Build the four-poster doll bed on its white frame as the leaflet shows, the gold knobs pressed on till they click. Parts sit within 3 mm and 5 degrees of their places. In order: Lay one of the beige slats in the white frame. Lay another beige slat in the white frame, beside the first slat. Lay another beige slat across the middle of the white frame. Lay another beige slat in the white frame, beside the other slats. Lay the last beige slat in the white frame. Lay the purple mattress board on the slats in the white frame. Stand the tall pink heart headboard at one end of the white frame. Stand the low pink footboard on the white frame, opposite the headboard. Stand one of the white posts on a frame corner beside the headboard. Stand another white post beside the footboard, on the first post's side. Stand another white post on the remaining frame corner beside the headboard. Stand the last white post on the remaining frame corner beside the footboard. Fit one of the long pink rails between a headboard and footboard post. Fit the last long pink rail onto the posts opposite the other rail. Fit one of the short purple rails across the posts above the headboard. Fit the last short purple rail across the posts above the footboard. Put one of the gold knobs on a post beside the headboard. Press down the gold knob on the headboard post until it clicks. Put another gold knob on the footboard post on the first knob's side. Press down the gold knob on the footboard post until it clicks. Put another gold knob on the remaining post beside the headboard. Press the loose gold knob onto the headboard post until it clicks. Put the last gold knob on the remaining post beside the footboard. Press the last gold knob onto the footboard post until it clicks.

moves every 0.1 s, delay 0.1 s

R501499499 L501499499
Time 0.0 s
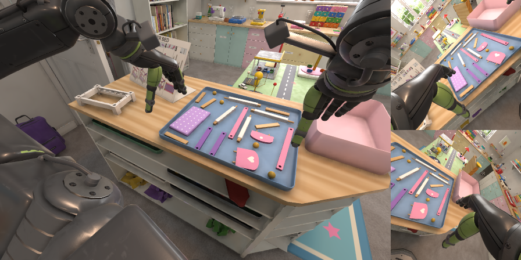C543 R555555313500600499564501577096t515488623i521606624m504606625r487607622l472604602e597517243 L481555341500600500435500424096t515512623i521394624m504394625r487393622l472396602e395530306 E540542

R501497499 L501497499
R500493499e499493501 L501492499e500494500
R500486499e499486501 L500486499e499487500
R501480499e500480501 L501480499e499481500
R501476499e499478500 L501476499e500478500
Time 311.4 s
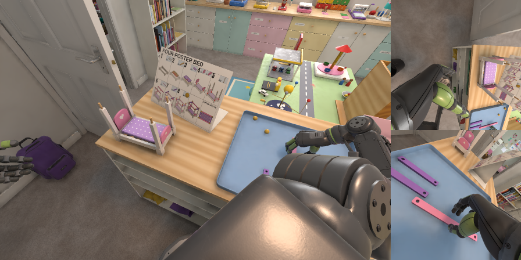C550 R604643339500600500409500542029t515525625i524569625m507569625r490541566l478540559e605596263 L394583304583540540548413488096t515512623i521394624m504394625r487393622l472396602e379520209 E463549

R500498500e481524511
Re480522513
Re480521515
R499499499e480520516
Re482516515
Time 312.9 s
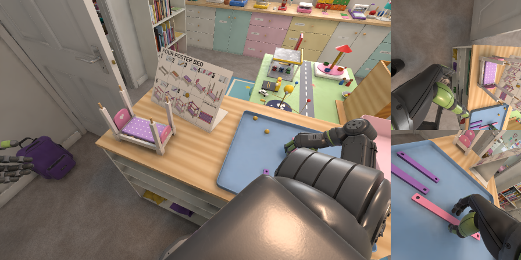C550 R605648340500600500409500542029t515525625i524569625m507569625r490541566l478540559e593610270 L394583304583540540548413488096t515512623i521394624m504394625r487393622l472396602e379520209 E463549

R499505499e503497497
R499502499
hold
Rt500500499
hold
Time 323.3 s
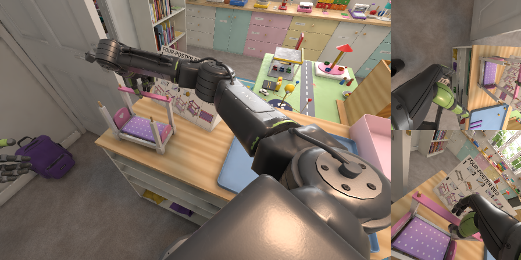C550 R446600386500600498532502595029t514525625i524569625m506569625r490540562l478540555e512559342 L394581304583540540547413488096t515512623i521394624m504394625r487393622l472396602e381519207 E463549

Rr500500502l501500502
Rr500500502
R502497500t501506500i500496500m500495500l501499503
R502490500
R502480499i500496500m500495500
R504469498t500505500i500496500m500495500
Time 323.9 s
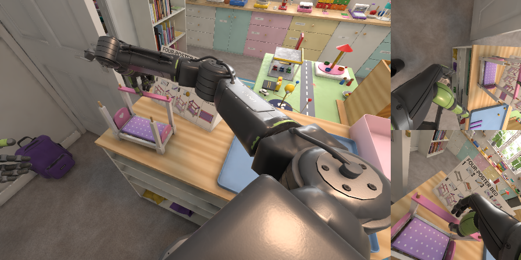C550 R446596386500600498532502595019t515530625i524565625m506564625r490540566l479539560e512557342 L394581304583540540547413488096t515512623i521394624m504394625r487393622l472396602e381519207 E463549

R509462498t500504500i500496500m500495500
R522463497500498500500t500504500i500496500m500495500e519483508
R536469495500497500500t500505500i500496500m500495500e534488511
R546483494500496501500t500505500i500496500m500495500e546499511
R551498494499494501500t500505500i500496500m500495500e555502510
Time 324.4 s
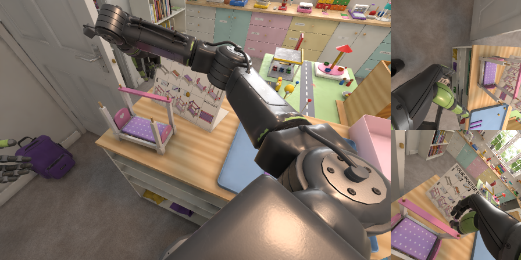C550 R457580385500600499528501596008t515536625i524560625m506557626r490540566l479539560e521552345 L395582304583540540547413488096t515512623i521394624m504394625r487393622l472396602e381519208 E463549

R554510493499493500500t500505500i500495500m500495500e560502506
R553513493499492499500t499505500i500495500m500495500e560503500
R551516492499491499500i500495500e558507495
R550515492499490500500t500501499i500498500m500499499
R551514492499489500500t501509497i499497499m500496498r500500499l500501499
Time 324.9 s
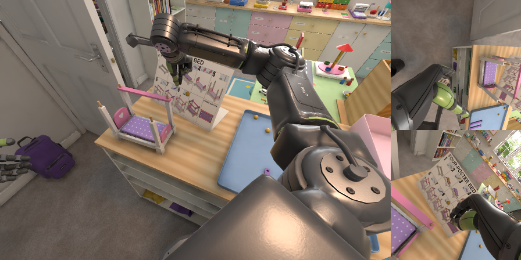C550 R485585381500600499514501599000t515542625i524553626m506551626r490540566l479539560e553552346 L394581304583540540548413488096t515512623i521394624m504394625r487393622l472396602e380519207 E463549

R551514493500489500500t502519492i498493496m500491495r500500497l500500498
R551515493500489500500t502520492i498492496m499490495l501500497
R550514492500489500500t501510497i499496499m499495498r500500497l501501497
R550513492500489500500t500502499i500499500m500498499r500500497l501501497
R551514492499489500500i500499500m501499500r500500497
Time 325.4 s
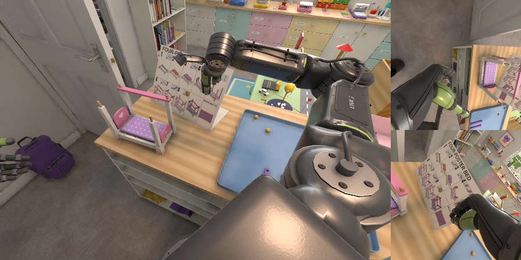C550 R512594377500600499493501600000t516545624i524553625m505550625r490540563l479539556e585554333 L394581304583540540548413488096t515512623i521394624m504394625r487393622l472396602e380519208 E463549

R551514492499489500500m500499499r500500497l500500498
R550514491500489500500r500501498l500501499
R549514488500489500500r500501499
R549514485500489500500r500501500
R547513482500489501500
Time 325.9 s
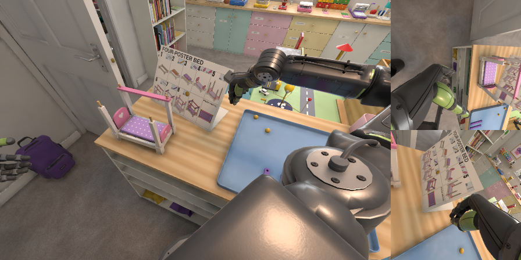C550 R542603372501600499470501595000t516544624i524553625m506551625r490541560l479541554e611546302 L394581304583540540548413488096t515512623i521394624m504394625r487393622l472396602e380519208 E463549

R546513480500489501500m500498499
R545512477500489500500
R544512474500489500500l500499501
R543512471500488500500e507490457
R543512470500488500500e506501458
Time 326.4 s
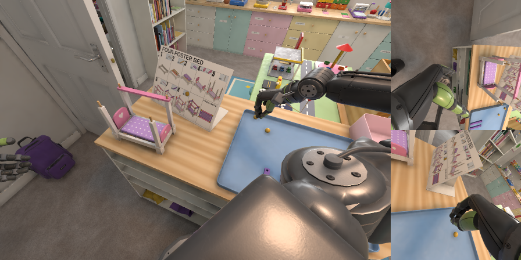C550 R567611359500600499451501587000t516544624i524553625m506551625r490541560l479540555e617537278 L394581304583540540548413488096t515512623i521394624m504394625r487393622l472396602e380519208 E463549

R542512470500489500500e504510461
R542513469499489500500e503518460
R541513469499488500500e501524464
R540512470500488500500e499525465
R540512470500488500500
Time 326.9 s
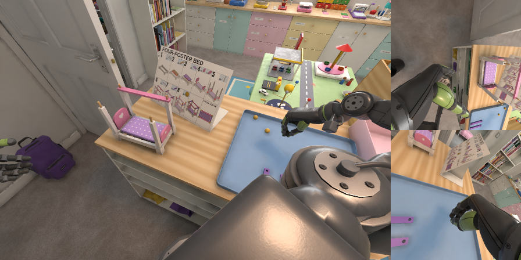C549 R588617345500600499435500576000t516544624i524553625m506551625r490541560l478540555e618545260 L394581304583540540548413488096t515512623i521394624m504394625r487393622l472396602e379519209 E463549

R541513470500488500500
R541513470500488500500
R541512470500489500500
R541512470499489499500
R541512471499490499500
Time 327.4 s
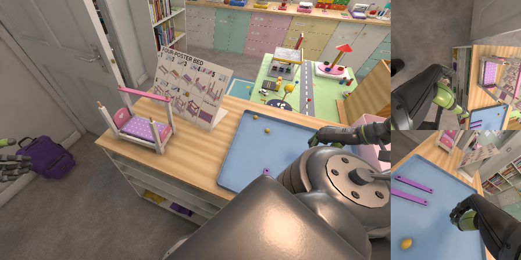C549 R611625329499600500421499561000t516544624i524553625m506551625r490541560l478540555e616557247 L394581304583540540548413488096t515512623i521394624m504394625r487393622l472396602e379519209 E463549

R541512471500492500500
R541512470500493500500
R540513470499495499500
R539514472499496499500
R535515476
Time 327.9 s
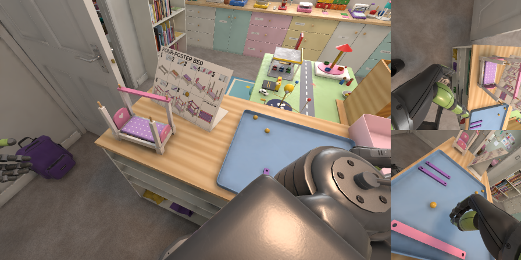C549 R633632312499600500414499550000t516544624i524553625m506551625r490541560l478540555e615563246 L394581304583540540548413488096t515512623i521394624m504394625r487393622l472396602e379519209 E463549

R529516479499498499500
R520516486
R511514493
R504508497
hold
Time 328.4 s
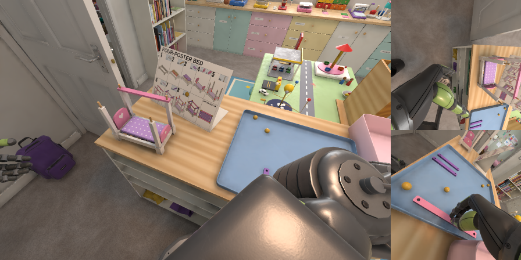C549 R645641304500600500412500548000t516544624i524553625m506551625r490541560l478540555e615569252 L394581304583540540548413488096t515512623i521394624m504394625r487393622l472396602e379519209 E463549

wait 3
R499499500
R498499500
R497499501e501497500
hold
hold
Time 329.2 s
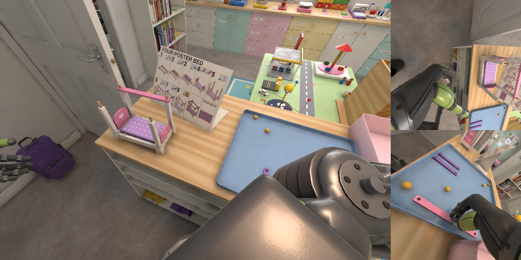C549 R645641304500600499412500548000t516544624i524553625m506551625r490541560l478540555e615569252 L394581304583540540548413488096t515512623i521394624m504394625r487393622l472396602e379519209 E463549

hold
R498501501501500500500
R497504502
R498503501500499500500
R499501500
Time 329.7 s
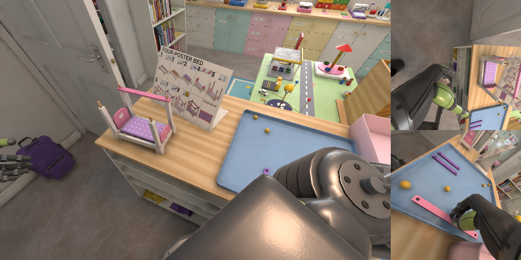C549 R645643305500600500412500548000t516544624i524553625m506551625r490541560l478540555e615569252 L394581304583540540548413488096t515512623i521394624m504394625r487393622l472396602e379519209 E463549

R499504500500500500500
R499507500
R499507500
R499505500
R499502500
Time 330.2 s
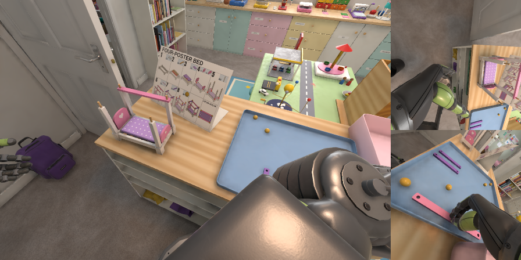C549 R644646305500600500412500548000t516544624i524553625m506551625r490541560l478540555e615571253 L394581304583540540548413488096t515512623i521394624m504394625r487393622l472396602e379519209 E463549

Rt500508498i499497499m500496499r500500501
Rt501518493i498492497m500491496
Rt503527487i496488495m499487493r500501499l500501498
Rr500500497l501501498
R500500499t502524488m498489493r500501497l501501498
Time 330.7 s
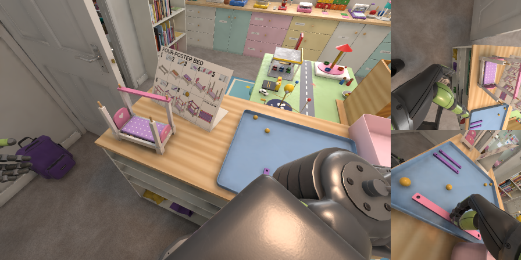C549 R645646305500600500412500548000t516546623i523552625m507549625r490542560l478540554e615572254 L394581304583540540548413488096t515512623i521394624m504394625r487393622l472396602e379519209 E463549

R500500500i498487494r500501497l500501498
R498500501
R495500502i498487494m498490494r499501498
R494500503i497489495l500500499
R494499503
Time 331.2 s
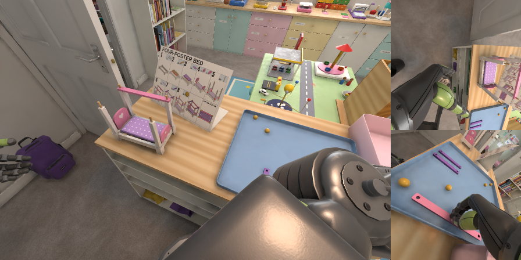C549 R643646306500600500412500548000t516546623i523552625m507548624r490543556l478542552e615571253 L394581304583540540548413488096t515512623i521394624m504394625r487393622l472396602e379519209 E463549

R496496501t501520490i498490495m498492495r500501499l500501499
R498493500t501515493i499493497m498495497r500501498l500500499
R497488497t500506496i500499499m499501499r500500501l500500501
R495486494t499488500i501509501m500514502r500499504l501499503
R494491491t499479501i501515501m500521502r500498507l501498505e500488489
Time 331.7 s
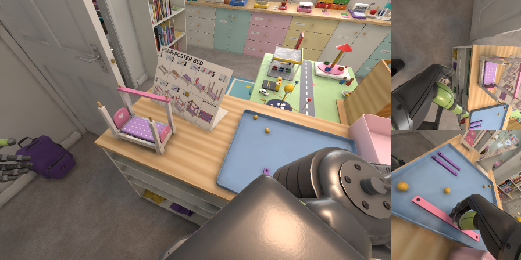C550 R642643305500600500412500548000t516547622i525554625m505550624r490543556l478542551e614570251 L394581304583540540548413488096t515512623i521394624m504394625r487393622l472396602e379519209 E463549

R494496490t499477502i501514501r500497509l501498507e499489489
R496498493i499511500m500511500r500498506e500494494
Ri499505500r500498503l501499504
Rt500498500i499502500r500500502
R499500501r500500501
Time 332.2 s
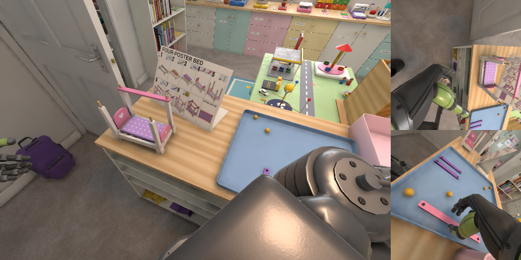C549 R640641302500600500412500548032t515524624i525570626m505570626r490540565l479539559e614565247 L394581304583540540548413488096t515512623i521394624m504394625r487393622l472396602e379519209 E463549

hold
Rt500501501i499499500m501499500
Rt500499500i499497499
R500501500t500505499i499495499m501497499
R500504501500501500500t500501500i500498500m500499500
R500507501t500506499i500498499m500497499r500500499l500500499
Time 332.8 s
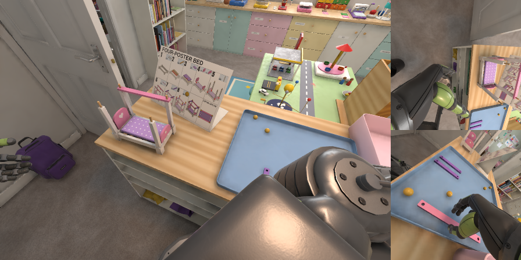C549 R640642302500600500412500548029t515524624i523568625m506569625r490540566l479539560e614566247 L394581304583540540548413488096t515512623i521394624m504394625r487393622l472396602e379519209 E463549

R499508500t501509499i500496499m500496499r500500497l500500498
R499509500t500499500i500501500m500500501r500500501l500500501
R499509500i500503501m500502501r500500501l500500501
R499507500t499494501
R499505500m500501500
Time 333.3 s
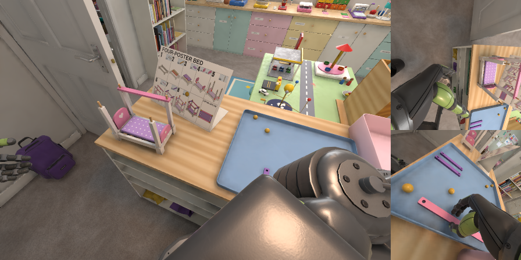C549 R640647303500600500413500549024t515528624i523566625m506567626r490540566l479539560e614569248 L394581304583540540548413488096t515512623i521394624m504394625r487393622l472396602e379519209 E463549

hold
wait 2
R500501499
Rt500505500i500495500m500495500
R501501499
Ri500494500m500495500
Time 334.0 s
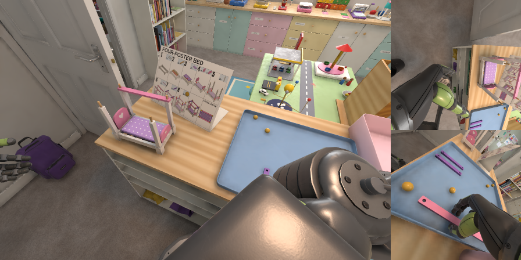C549 R640648303500600500413500549024t515527624i524566626m506566625r490540566l479539560e614570249 L394581304583540540548413488096t515512623i521394624m504394625r487393622l472396602e379519209 E463549

Rt500505500i500494500m500495500
Ri500494500m500495500
Rt500500499i500493500m500495500
Rt500504499i500497499m500499499
R500502499t501509497i499497498m500498498r500501499l500500499
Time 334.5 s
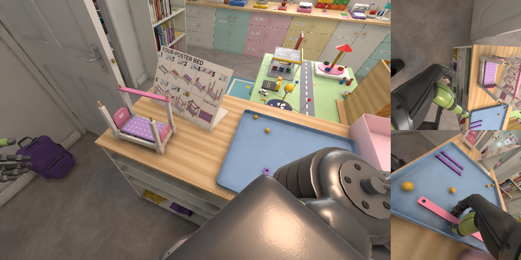C549 R641648303500600500413500549017t515528625i524561626m507561626r490540566l479539560e614570249 L394581304583540540548413488096t515512623i521394624m504394625r487393622l472396602e380519209 E463549

Rt501515497i499496498m499497498r500500497l501500497
Ri499495498m499495498
Rt501512497i499494498r500500497l501501497
Ri499493498r500500497l501501497
R499500500
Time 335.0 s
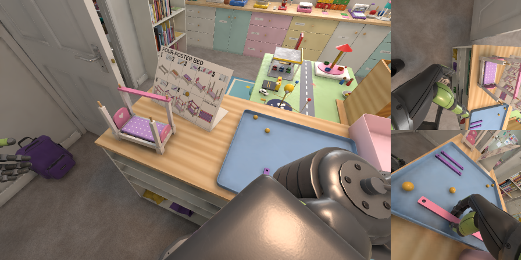C549 R641648303500600500413500549016t515531624i524561626m506561625r490540563l479539557e614570249 L394581304583540540548413488096t515512623i521394624m504394625r487393622l472396602e379519209 E463549

R497493500r500500497l500500498
R494484501r500500497l500500498e500485491
R483476504e504465492
R471473507501499500500r500501498l500501498e505453494
R460475510501497500500e502453496 Le500500500
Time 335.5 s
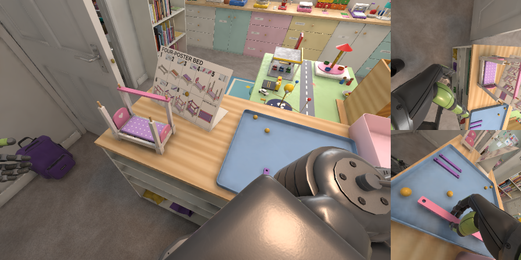C549 R637642304500600500412500548015t515530624i524561626m506561625r490540559l479540553e614563246 L394581304583540540548413488096t515512623i521394624m504394625r487393622l472396602e379519209 E463549

R453478512500495500500e500458500
R450481513500493500500r500501499l500501499e499468502
R450483514501491500500e499479503
R450484513501490501500e499482505
R450483513500488501500r499501499e501485512
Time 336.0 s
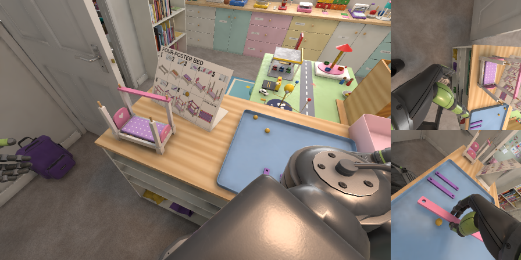C549 R612632310501600500408501538015t515530624i524561626m506561625r490541557l478541551e615542246 L394581304583540540548413488096t515512623i521394624m504394625r487393622l472396602e379519209 E463549

R450483513500486501500e502488516
R450484513500485500500
R450484513500485500500
R450484513500485500500
R451484513500485501500
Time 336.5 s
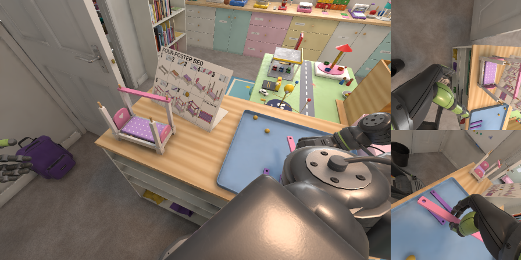C549 R582623318501600500401501510015t515530624i524561626m506561625r490542556l478542551e616534259 L394582304583540540548413488096t515512623i521394624m504394625r487393622l472396602e379519209 E463549

R451484513501485501500
R451484513501485501500
R450484513500485500500
R450484513500485500500
R450484513500485500500
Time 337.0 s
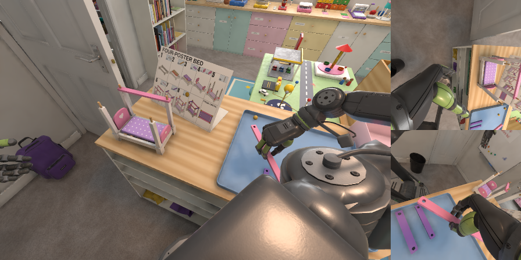C549 R558615324500600500401500484015t515530624i524561626m506561625r490542556l478542551e617535275 L394582304583540540548413488096t515512623i521394624m504394625r487393622l472396602e379519209 E463549

R450484513500485501500
R451484513500485501500
R451484513501485500500
R450484512501485500500
R450484512500485500500
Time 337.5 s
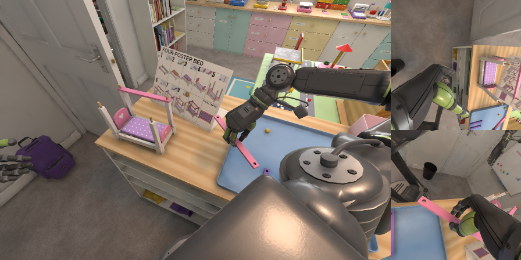C550 R531607332500600500410500456015t515530624i524561626m506561625r490542556l478542551e610544303 L394582304583540540548413489096t515512623i521394624m504394625r487393622l472396602e380519208 E463549

R450484512500485501500
R450484512501485501500
R451483512501485500500
R451483511500485500500
R450484511500485500500
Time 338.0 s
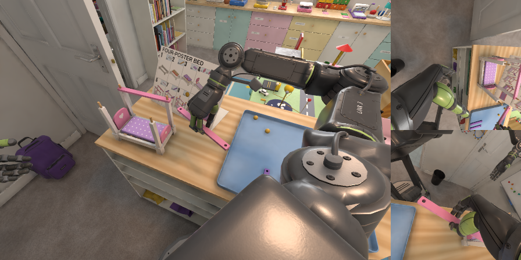C550 R503599339500600500426500432015t515530624i524561626m506561625r490542556l478542551e588558331 L394582304583540540548413489096t515512623i521394624m504394625r487393622l472396602e380519208 E463549

R450484512501485500500
R451484511501485500500e436499523
R451484511501486500500
R451483511500486500500
R451483512500488500500
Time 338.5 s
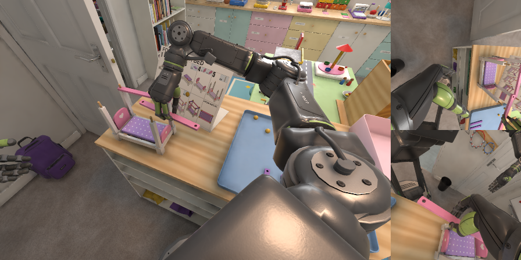C550 R476590346500600500448500414015t515530624i524561626m506561625r490542556l478542551e554560345 L394582304583540540548413489096t515512623i521394624m504394625r487393622l472396602e380519208 E463549

R451484512501490501500
R451487512501492501500
R452492512501494500500
R458503510501496500500
R468513508
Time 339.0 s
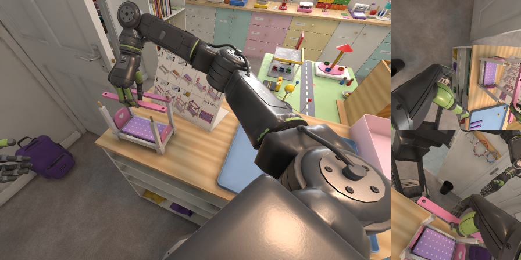C550 R449583353500600499465499406015t515530624i524561626m506561625r490542556l478542551e517553343 L394582304583540540548413488096t515512623i521394624m504394625r487393622l472396602e380519207 E463549

R483519505
R495518502
R502511501501500501500
hold
R502500500
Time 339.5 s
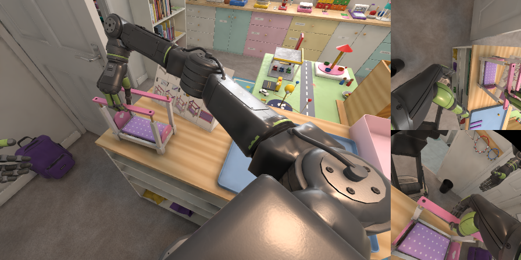C550 R439591356500600500467500406015t515530624i524561626m506561625r490542556l478542551e504553338 L395582304583540540547413488096t515512623i521394624m504394625r487393622l472396602e381519207 E463549

hold
hold
hold
hold
R503499499
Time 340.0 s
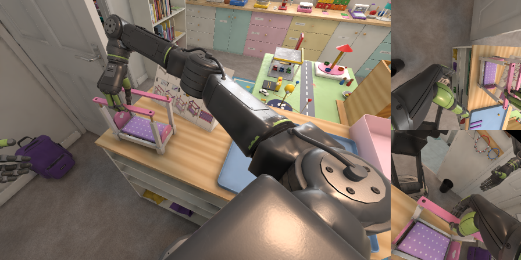C550 R439591356500600500466500406015t515530624i524561626m506561625r490542556l478542551e504553338 L395582304583540540547413488096t515512623i521394624m504394625r487393622l472396602e381519207 E463549

R505499498
hold
hold
hold
R501499499499501501500
R500499499498502502500
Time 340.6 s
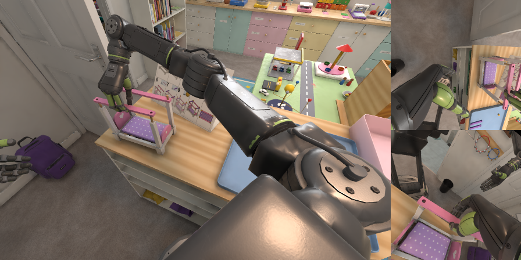C550 R440591356500600500466500406015t515530624i524561626m506561625r490542556l478542551e505553339 L394582304583540540547413488096t515512623i521394624m504394625r487393622l472396602e381519207 E463549

R500500500
R501501499
R502501498
R502502499
R502502499
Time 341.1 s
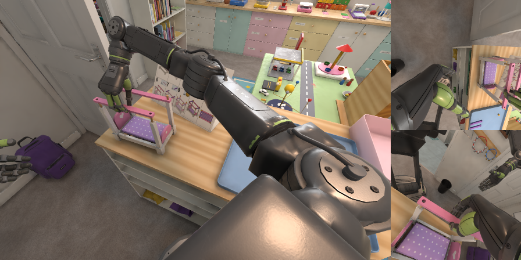C550 R439592356498600498465498406015t515530624i524561626m506561625r490542556l478542551e506554339 L395582304583540540547413488096t515512623i521394624m504394625r487393622l472396602e381519207 E463549

R502502499
R502502499
R502502499
hold
hold
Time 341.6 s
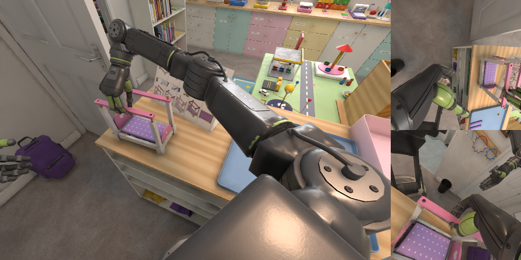C550 R439594356498600498465498406015t515530624i524561626m506561625r490542556l478542551e506555339 L395582304583540540547413488096t515512623i521394624m504394625r487393622l472396602e381519207 E463549

hold
R502502499
R502504499
R502505499
R502505499
R502505499
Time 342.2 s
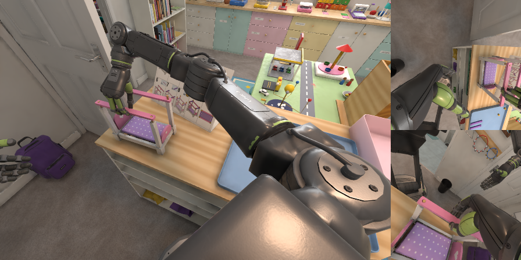C550 R439596356498600498465498406015t515530624i524561626m506561625r490542556l478542551e506556339 L395582304583540540547413488096t515512623i521394624m504394625r487393622l472396602e381519207 E463549

R502505499e499500499
R501506499e497498499
R501505499e498501498
R502503499
Rt501508498i499494498m500496498
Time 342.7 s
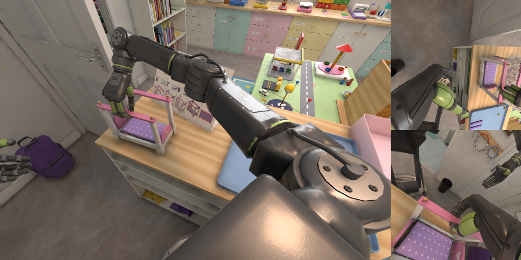C550 R439599356498600498465498406015t515530624i524561626m506561625r490542556l478542551e506557339 L395581304583540540547413488096t515512623i521394624m504394625r487393622l472396602e381519207 E463549

R502500499t500503499i500498499m500498499
Rt500499500i500501500m500501500
Rt500497500i500504500m500504500
Rt500495500i500506500m500506500
Rt500494500i500508500m500506500r500499502l500499501
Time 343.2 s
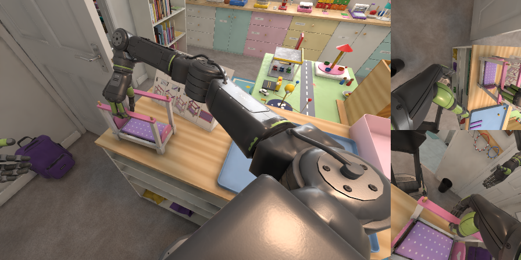C550 R439599356498600498465498406020t515528624i524563626m506564625r490542556l478542551e506557339 L394581304583540540547413488096t515512623i521394624m504394625r487393622l472396602e381519207 E463549

Rt500498500i500505500r500498506l501498505
Ri500502500r500500505l500499504
Rr500499503l500499503
Rr500500502l500500502
Rr500500502
Rr500500502
Rr500500502l500500502
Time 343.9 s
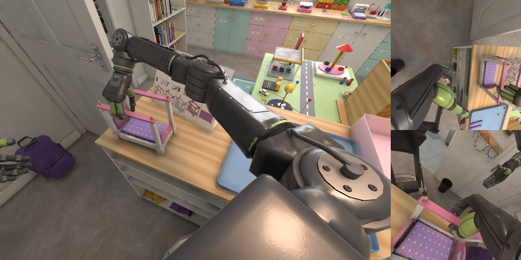C550 R439600356498600498465498406029t515525624i524569625m506569625r490541563l478540557e506557339 L395581304583540540547413488096t515512623i521394624m504394625r487393622l472396602e381519207 E463549

R502498499r500500502
R502492499r500500502
R502485499l501500501
R502478499
R501475499
R501478498
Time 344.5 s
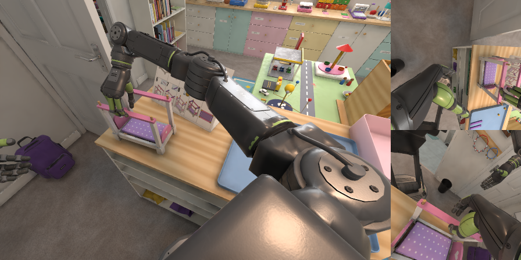C550 R439594356498600498465498406029t515525624i524569625m506569625r490541566l479540559e506554339 L395581304583540540547413488096t515512623i521394624m504394625r487393622l472396602e381519207 E463549

R502484498
R502491499
hold
R502499499
hold
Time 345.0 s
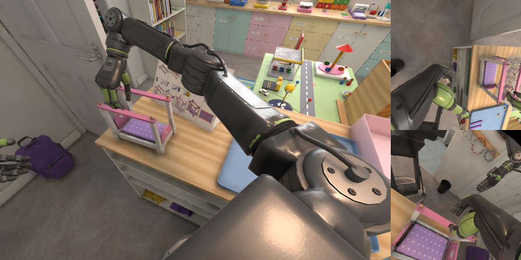C550 R439587356498600498465498406029t515525624i524569625m506569625r490541566l479540559e505551339 L394581304583540540547413488096t515512623i521394624m504394625r487393622l472396602e381519207 E463549

B500500499
B505504490
B515511473
B525518456
B531523445
B534525441
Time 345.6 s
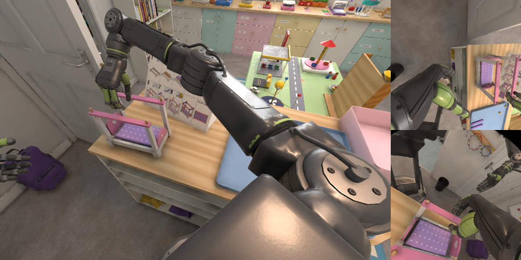C549 R439587356498600498465498406029t515525624i524569625m506569625r490541566l479540559e502551339 L394581304582540540548413488096t515512623i521394624m504394625r487393622l472396602e381519206 E463549

B532523444
B526518454
B516512470
B506505488
hold
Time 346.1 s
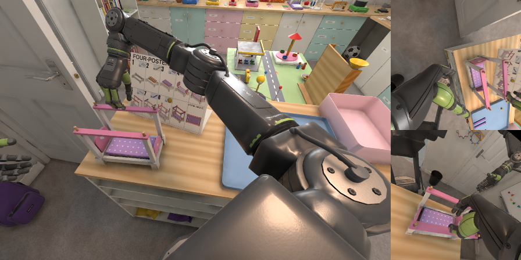C550 R441588356498600498465498406029t515525624i524569625m506569625r490541566l479540559e508551338 L396582303583540540547413489096t515512623i521394624m504394625r487393622l472396602e383518206 E463549

hold
hold
hold
hold
hold
